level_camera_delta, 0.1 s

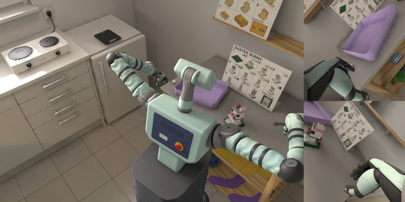R 633 1086 859, 0 100 -2, 49 2 87, 24, tips 13 21 104, 18 57 105, 4 58 106. L 15 1215 1417, 0 100 0, -82 0 -57, 40, tips 13 -4 104, 13 -78 105, 5 -37 63. Base. Camera 1298, -3 70 72, 100 5 0

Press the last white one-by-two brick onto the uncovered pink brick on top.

R500500500500500500501t500500500m501499500 L524504529498478498492t500496500i500507500m500500501 B500500500
